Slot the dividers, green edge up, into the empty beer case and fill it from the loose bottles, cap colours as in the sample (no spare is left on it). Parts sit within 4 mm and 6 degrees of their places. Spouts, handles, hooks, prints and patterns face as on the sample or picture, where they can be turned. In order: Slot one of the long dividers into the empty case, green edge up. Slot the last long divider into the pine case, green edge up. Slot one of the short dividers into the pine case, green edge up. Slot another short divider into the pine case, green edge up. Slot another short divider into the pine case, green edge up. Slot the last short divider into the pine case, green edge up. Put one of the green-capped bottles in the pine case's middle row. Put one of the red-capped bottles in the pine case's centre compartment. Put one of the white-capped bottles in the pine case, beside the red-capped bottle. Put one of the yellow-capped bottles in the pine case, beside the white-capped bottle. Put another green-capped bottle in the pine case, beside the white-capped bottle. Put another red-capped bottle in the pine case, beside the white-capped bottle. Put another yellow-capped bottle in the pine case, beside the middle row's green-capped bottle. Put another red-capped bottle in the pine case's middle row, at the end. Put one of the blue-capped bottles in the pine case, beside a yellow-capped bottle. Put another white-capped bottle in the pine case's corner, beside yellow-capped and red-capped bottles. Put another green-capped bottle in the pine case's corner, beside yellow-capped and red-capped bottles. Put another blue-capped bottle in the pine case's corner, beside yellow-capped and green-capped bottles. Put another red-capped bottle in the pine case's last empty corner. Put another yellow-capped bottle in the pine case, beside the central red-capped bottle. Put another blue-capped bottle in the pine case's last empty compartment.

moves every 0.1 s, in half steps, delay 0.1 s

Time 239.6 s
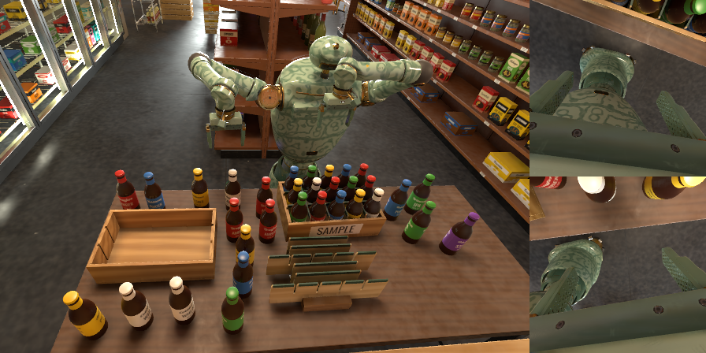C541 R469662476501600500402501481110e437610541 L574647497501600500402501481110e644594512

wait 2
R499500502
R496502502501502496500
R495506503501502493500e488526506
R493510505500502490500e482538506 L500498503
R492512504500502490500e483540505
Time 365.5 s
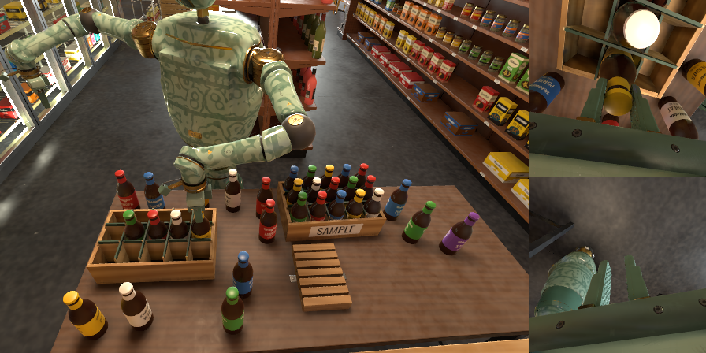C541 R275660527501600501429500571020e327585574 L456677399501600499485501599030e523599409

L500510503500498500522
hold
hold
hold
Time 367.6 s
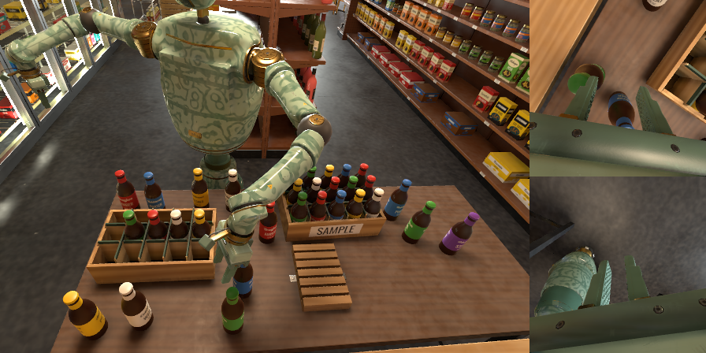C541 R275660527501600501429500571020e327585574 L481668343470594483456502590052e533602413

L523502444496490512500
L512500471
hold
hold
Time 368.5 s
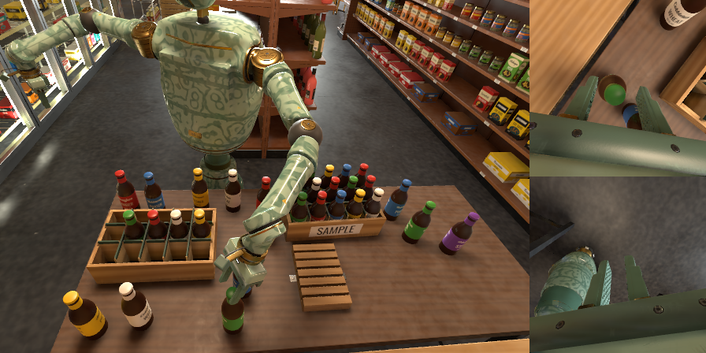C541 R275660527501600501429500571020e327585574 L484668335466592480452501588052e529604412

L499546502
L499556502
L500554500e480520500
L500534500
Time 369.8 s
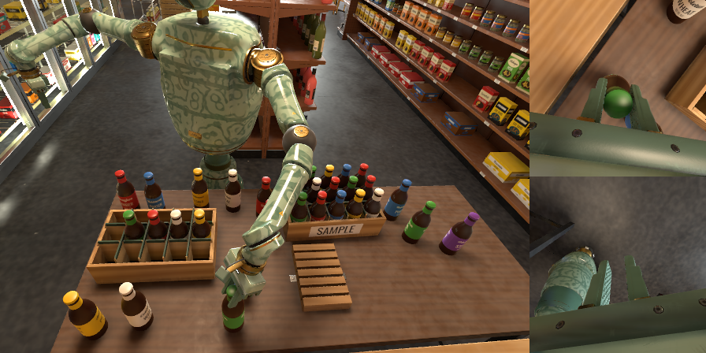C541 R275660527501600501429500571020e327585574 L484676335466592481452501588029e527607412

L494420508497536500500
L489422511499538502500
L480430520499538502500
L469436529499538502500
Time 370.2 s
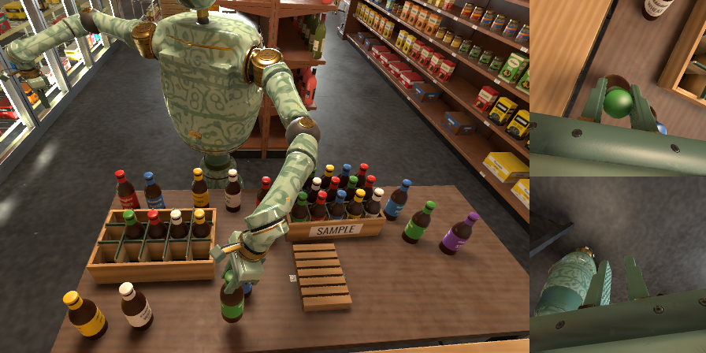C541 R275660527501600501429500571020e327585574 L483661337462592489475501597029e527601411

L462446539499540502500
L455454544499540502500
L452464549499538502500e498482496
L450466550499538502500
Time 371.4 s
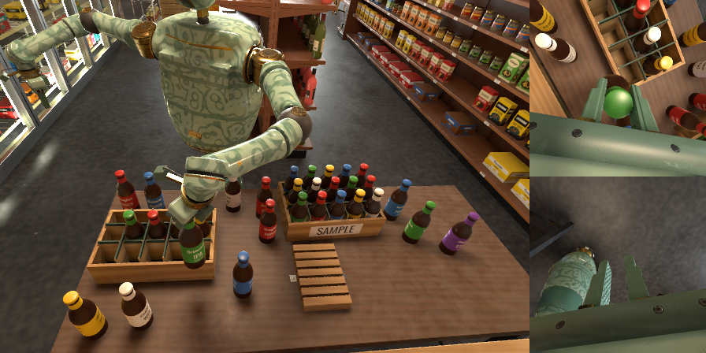C541 R275660527501600501429500571020e327585574 L454639366468592523558500581029e519593408

L453470550499538502500
L455472548502538501500
L457490548502538501500
L462510542499536502500
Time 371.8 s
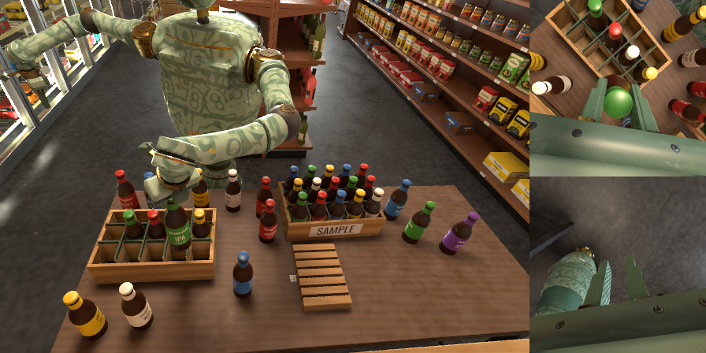C541 R275660527501600501429500571020e327585574 L444634376476592532579500562029e511591406

L476528527500534500500
L493538512500528500500
L500526503500516500500
L502506501
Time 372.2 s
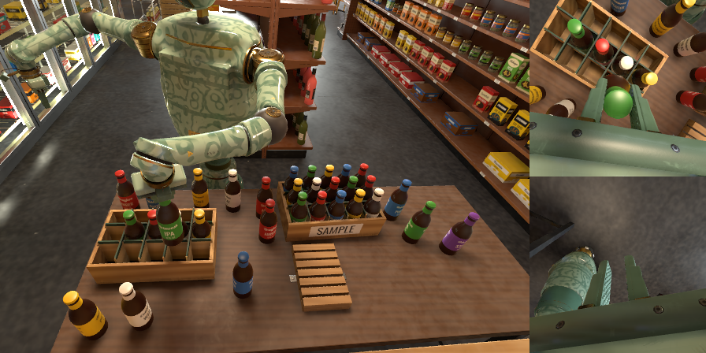C541 R275660527501600501429500571020e327585574 L438639383484592537592500540029e504595406

L502496501
hold
L502500501
L502518501e500508500
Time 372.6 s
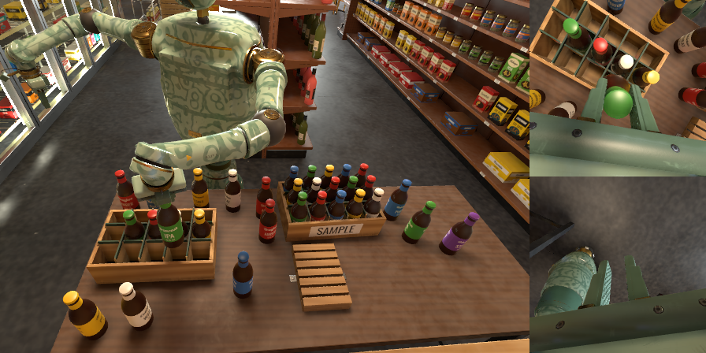C541 R275660527501600501429500571020e327585574 L438641383485592537593500537029e504595406

L502540501e499520502
L502562501e499530504
L500574503
L502582501
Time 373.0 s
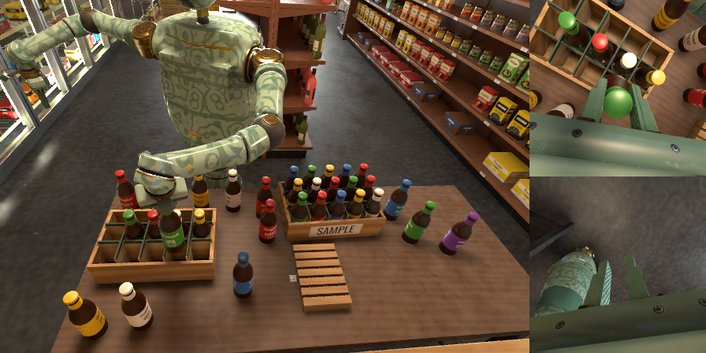C541 R275660527501600501429500571020e327585574 L438650383485592537593500538029e504600407

L502582501
L502582501
L502576501
L500558503
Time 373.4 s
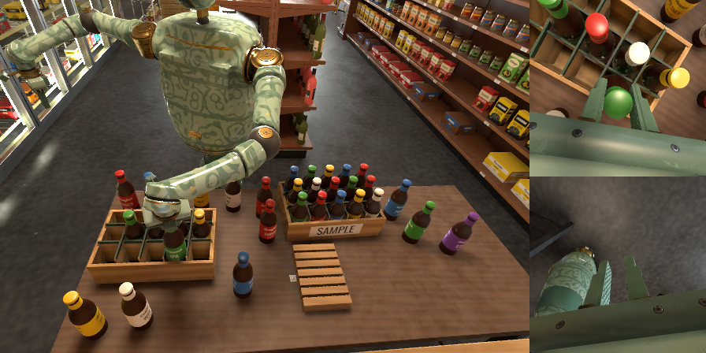C541 R275660527501600501429500571020e327585574 L438669383485592537593500537029e501610409

L502538501
L500518500
L499510502500500500523
hold
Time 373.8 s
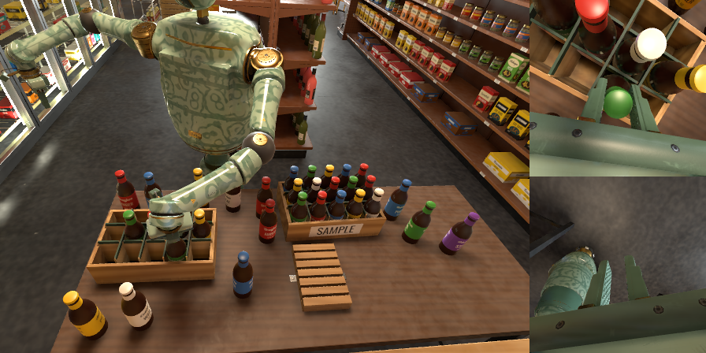C541 R275660527501600501429500571020e327585574 L438679383485592537593500537029e498615411

L502502501
hold
hold
hold
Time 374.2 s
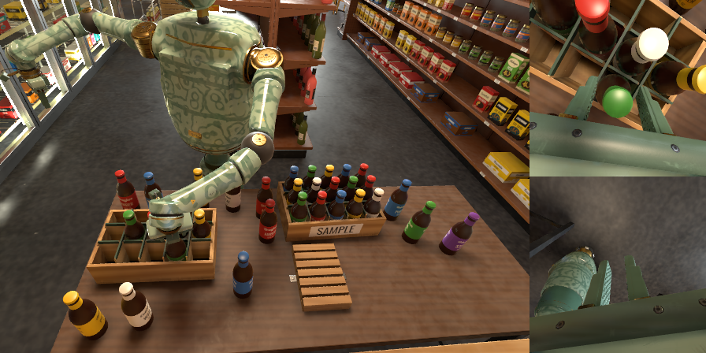C541 R275660527501600501429500571020e327585574 L438679383485592537593500537052e498615411

L502482501
L502462501
L500444500
L500434500
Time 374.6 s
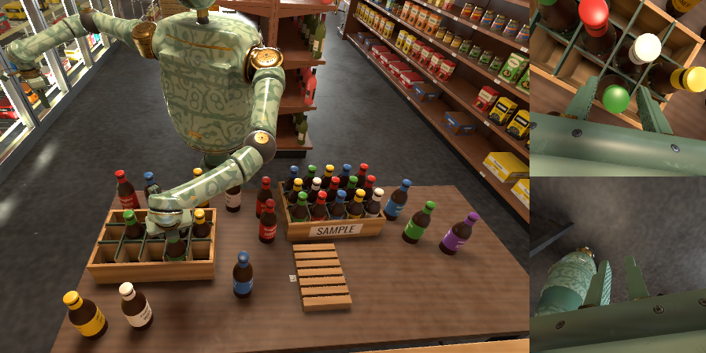C541 R275660527501600501429500571020e327585574 L438674383485592537593500537052e499613410

L502440501
L502456501e509472492
L500478500
hold
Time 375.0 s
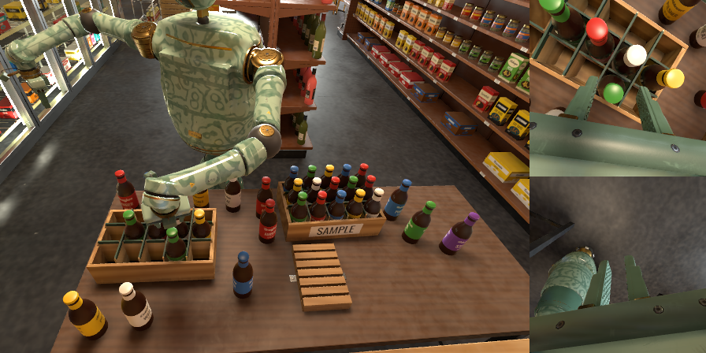C541 R275660527501600501429500571020e327585574 L438663383485592537593500537052e502607408

hold
hold
B498502502
B493507510
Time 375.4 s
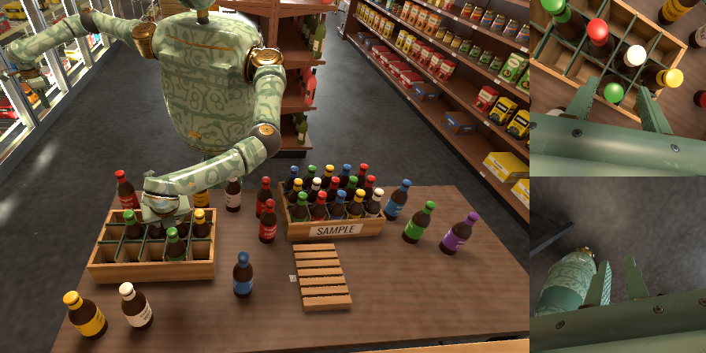C541 R275660527501600501429500571020e327585574 L438663383485592537593500537052e502606408

B486514521
B479521532
B473527540
B469531546
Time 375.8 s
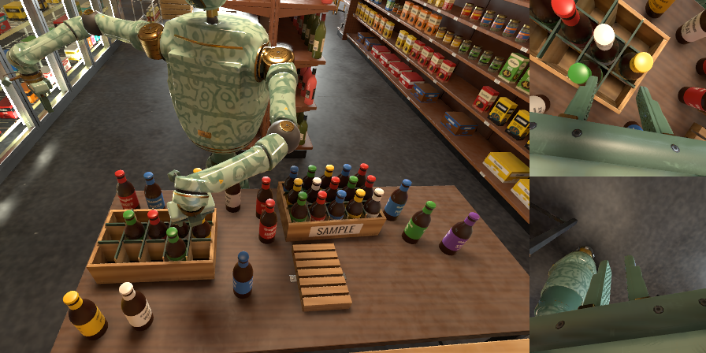C541 R284660517501600501424500565020e331585569 L457663385483592536590500544052e516607414

B466533549
L500498503 B466533550
B467532549
B470530545
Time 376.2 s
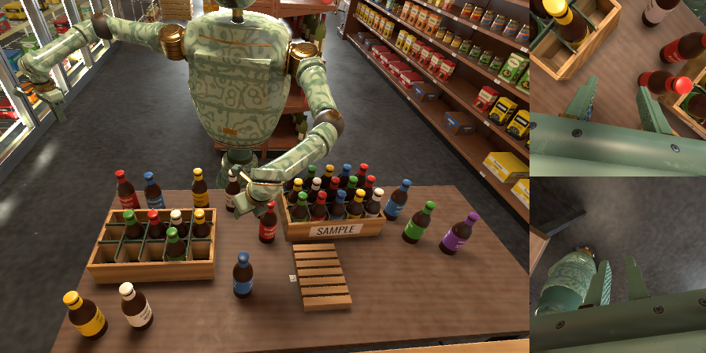C541 R306660500501600501415500553020e344585559 L496663396477592533582500557052e549607432

B474526538
B480520529
B487513520
hold
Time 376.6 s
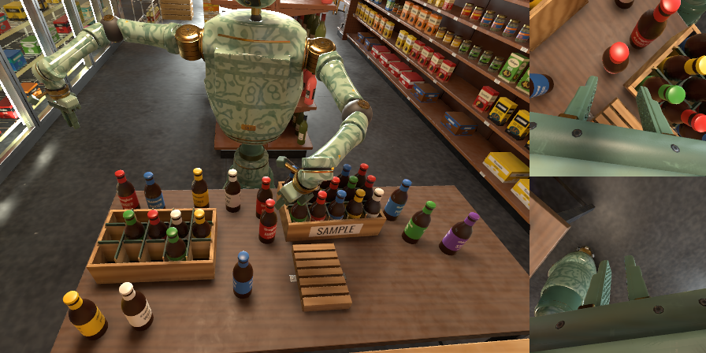C541 R323660490500600501410500544020e355585552 L523663407474592530576500565052e574607450

hold
hold
hold
hold
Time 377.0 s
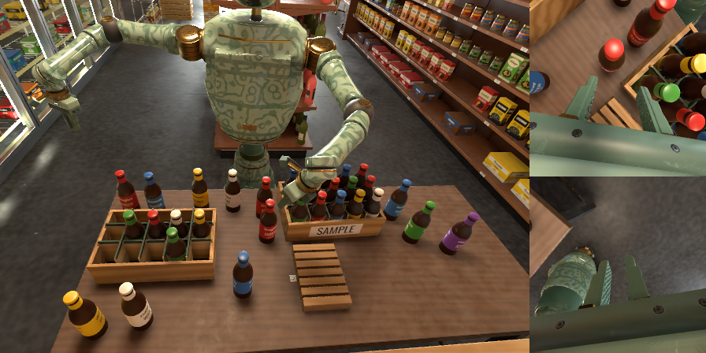C541 R322661489501600501410500543020e356585551 L524663407474592530575500566052e576607452

hold
hold
hold
hold
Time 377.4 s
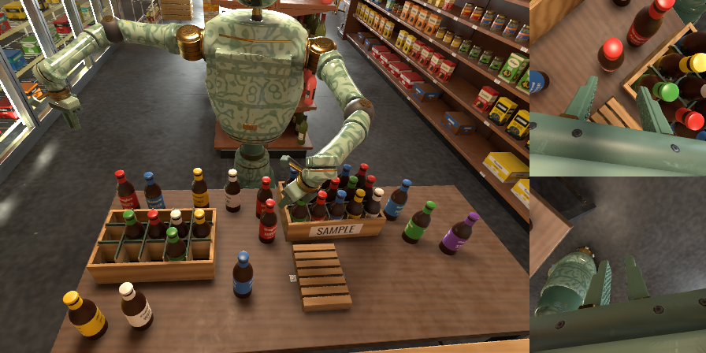C541 R323660489501600501410500543020e356585551 L524663407474592530575500566052e576607452

hold
R526500493500492500532 L520492510498494496500
R555502482500484500500 L540486524495488491500
R581502475500476500500 L563478537493484487500
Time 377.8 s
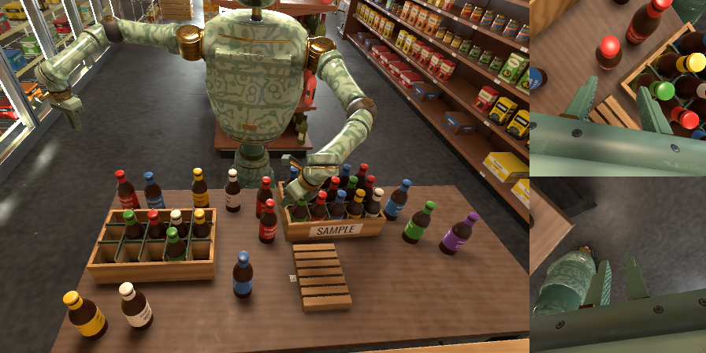C541 R326661488501600501408500539034e356585551 L527662408475593528573499568052e579606453

R596502468500472500500 L578474543491480483500
R603504466500470500500 L584472545490478480500
R603506466500468500500 L583470547489478481500
R602506463500468497500 L583470547489478481500
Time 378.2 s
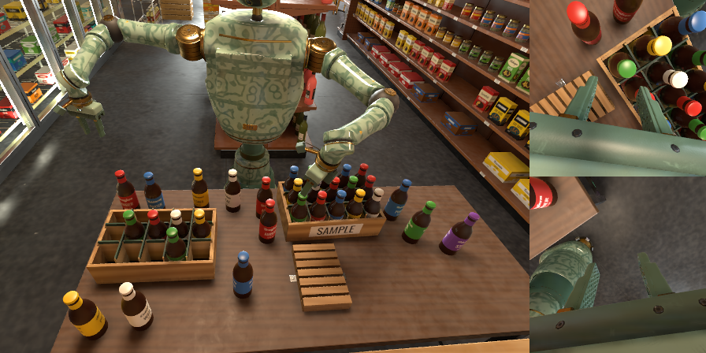C541 R347661481500600501402499519052e356584550 L543656418484597517561496579052e597601461

R602504463500468497500 L583472547489478481500
R601504465500470500500 L584470545486478482500
R603504466500470500500 L582470544485480483500
R603504466500468497500 L566476536490484487500
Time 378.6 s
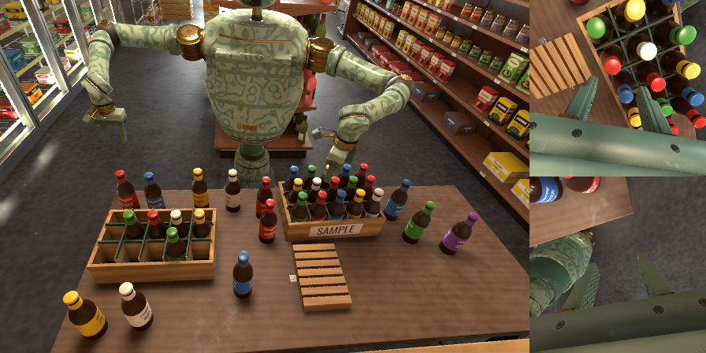C541 R370662473500600501400500495052e355587543 L561650428495600505547498588052e613595475

R601504465500468497500 L547484527493488489500
R602506463500470500500 L526490513
R602506463500470500500e510524416 L508496503500498497500
R602504463500468500500
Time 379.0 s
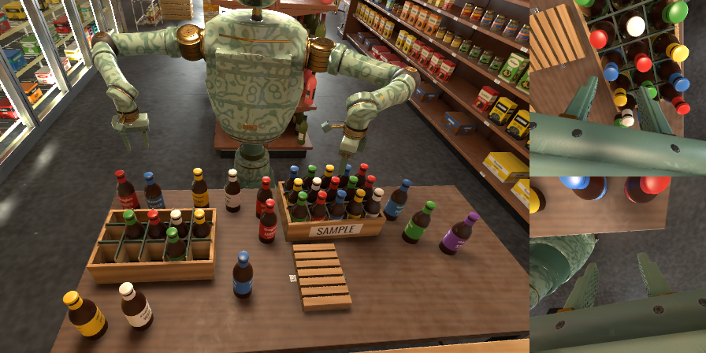C541 R393664466500600501404500472052e355593529 L570647433500600500540500592052e620592484

R601502465498468499500
R603504472500470497500 L502500501
R605504473500470500500
R607504477500470500500
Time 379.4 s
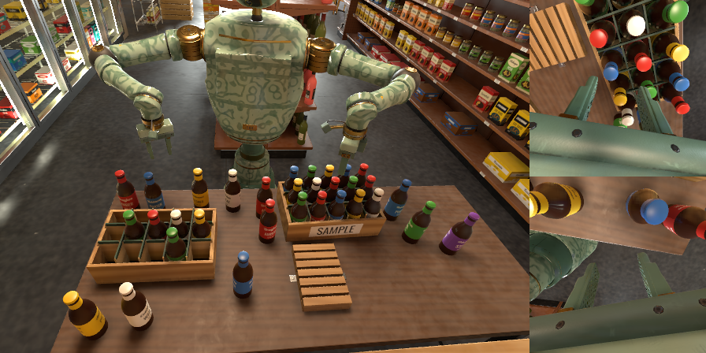C541 R415664459500600501413500450052e360598509 L570647433501600500540500592052e620592484

R607504480498468499500
R606504484498468499500
R606504484498470499500
R606504484501470498500
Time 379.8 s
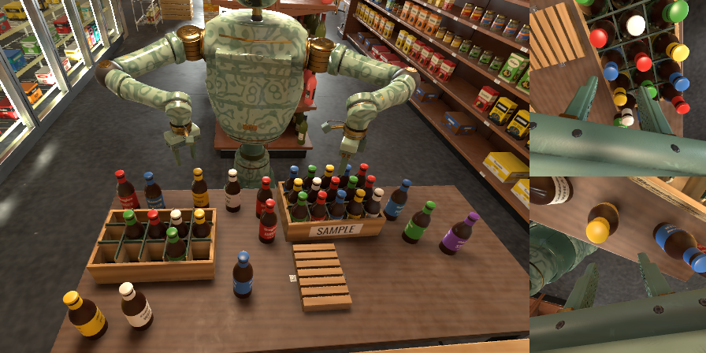C541 R439665454499600500428499431052e372603489 L570647433501600500540500592052e620592484

R606504484501468498500
R606504484498468499500
R608504486498470499500
R608504483498470499500
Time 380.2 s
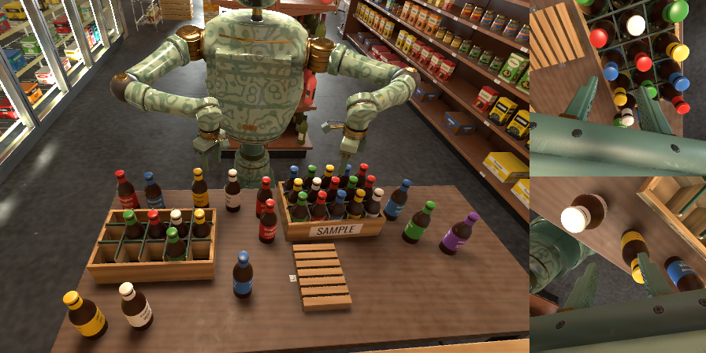C541 R462666451499600500446500416052e390606473 L570647432501600500540500592052e620592484

R608504483498470499500e596520461
R606504484498468499500
R606504484498468499500
R605504483498470499500
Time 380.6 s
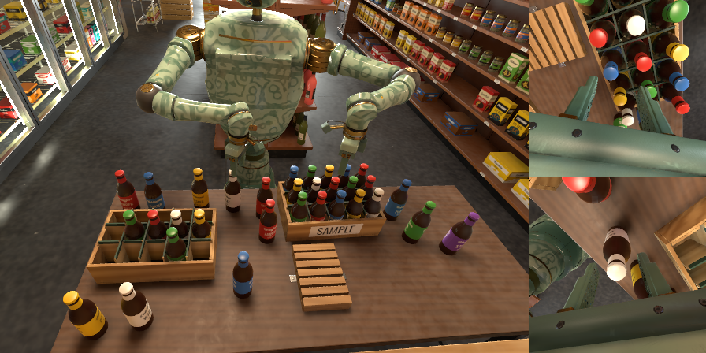C541 R486667447499600500468499405052e412609463 L570647433501600500540500592052e620592484

R602504483500470497500
R587504487500474497500
R564502489498482499500
R533500493498490499500
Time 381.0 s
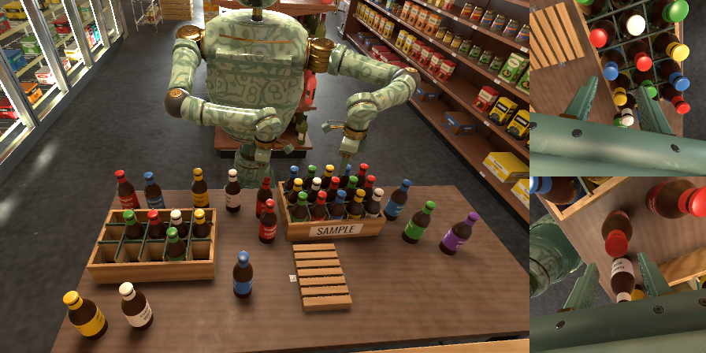C541 R507668445499600500488500401052e434611461 L570647432501600500540500592052e620592484

hold
hold
R497500500
R499504502
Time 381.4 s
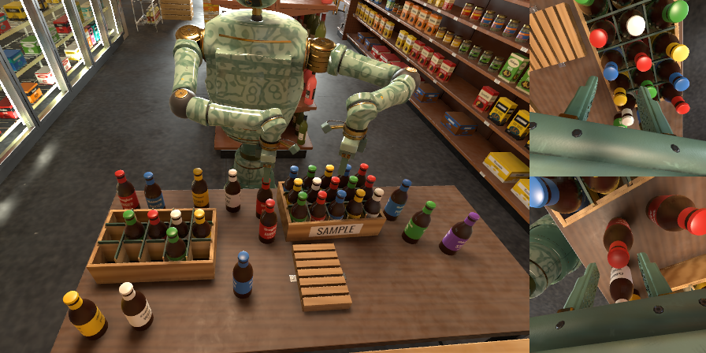C541 R509668444499600499491499400052e438611461 L570647433501600500540500592052e620592484

R498524499
R498546499
R498556499e502542517
R499554502
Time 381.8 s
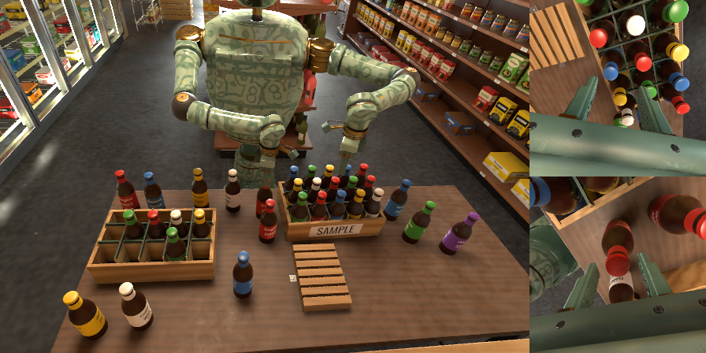C541 R509675444500600499491499400052e438614462 L570647433501600500540500592052e620592484

R499534502
R499514502498500499460
R500504500498500499460
R500502500500500500460
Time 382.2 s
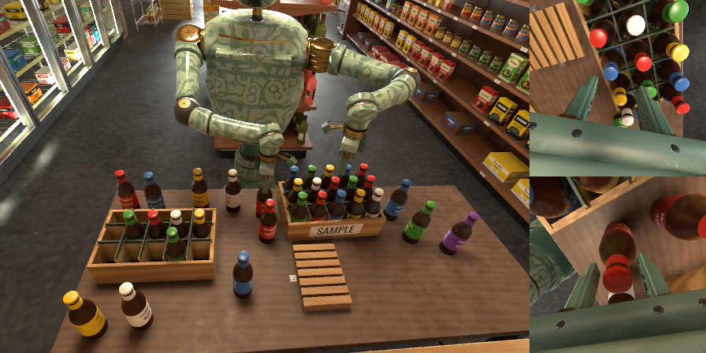C541 R509682444500600499491499400035e439620465 L570647433501600500540500592052e620592484

R500500500500500500490
R500496500500500500490
R500476500500500500490
R499448502500502500500
R500418500498506499500
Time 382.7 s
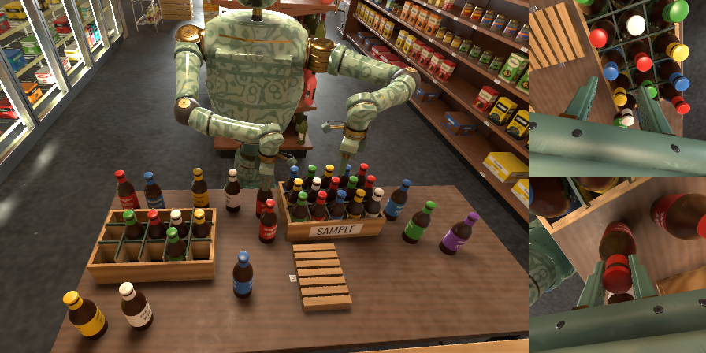C541 R509680444500600499491499400030e439619464 L570647432501600500540499592052e620592484

R498396499498508499500
R487390495498510499500
R473398489498512499500
R454410481500512500500
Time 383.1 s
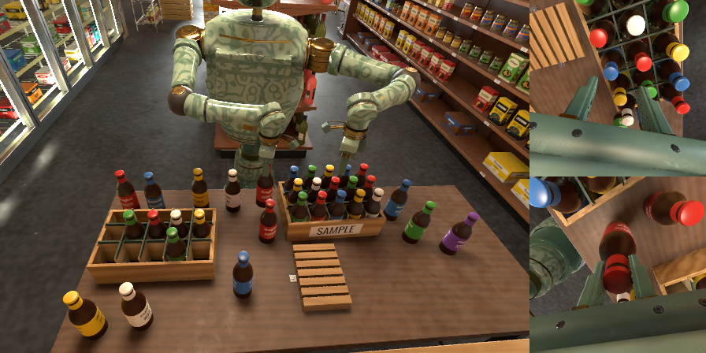C541 R507661443500600499485499401030e436606460 L570647432501600500540500592052e620592484

R434422477500512500500
R422436469498512499500
R415446466498512499500e429472506
R410456465498512499500
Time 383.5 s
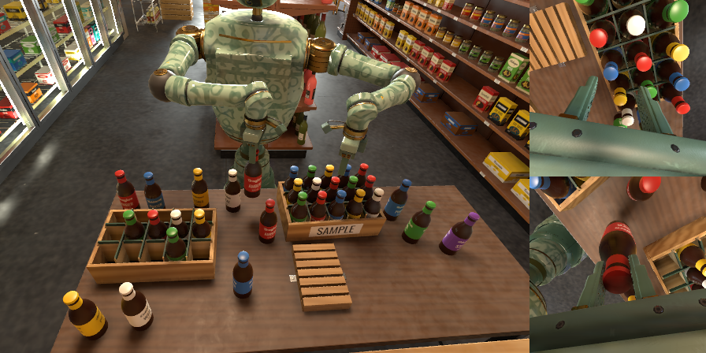C541 R494645438499600499476499403030e424594458 L570647432501600500540500592052e620592484

R408466466500512500500
R404472463499512502500
R403476462499512502500
R404478463500512500500
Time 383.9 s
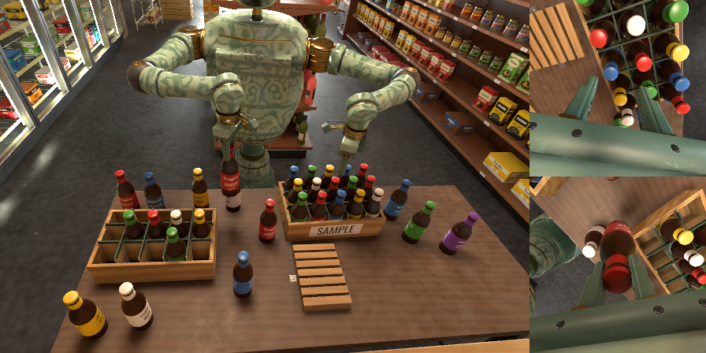C541 R475638430499600499467499405030e409590461 L570647432501600500540500592052e620592484

R406478464498512499500
R406478464497512500500
R406480464499512502500e456498524
R412496466500512500500e463510522
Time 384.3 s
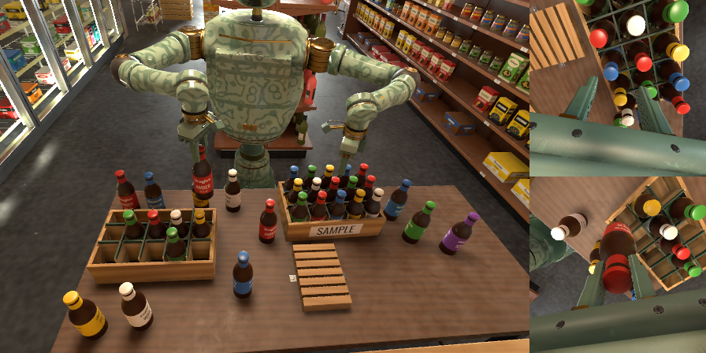C541 R454634422499600499459499409030e396589467 L570647432501600500540500592052e620592484

R421516471500512500500e471520518
R450534483500510500500
R481540495500508500500
R499526502
